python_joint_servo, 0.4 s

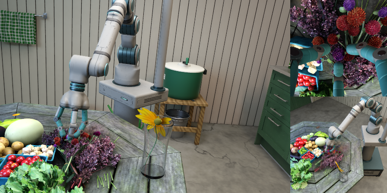R joints -35 19 23 90 -3 32 -85, 582 295 840, 25 14 -96, -52 85 -1, 38, tips 0 -29 179, 25 14 179, -25 14 179. Camera 1110 1178 1365, -69 -64 -32, -70 71 10
arm.servo_j([-0.602, 0.334, 0.404, 1.569, -0.050, 0.551, -1.479])
arm.gripper.move(0.038)
arm.move_thumb(0.000, -0.029, 0.179)
arm.move_index(0.025, 0.014, 0.179)
arm.move_middle(-0.025, 0.014, 0.179)

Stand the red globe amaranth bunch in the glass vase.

arm.servo_j([-0.601, 0.347, 0.411, 1.564, -0.046, 0.530, -1.483])
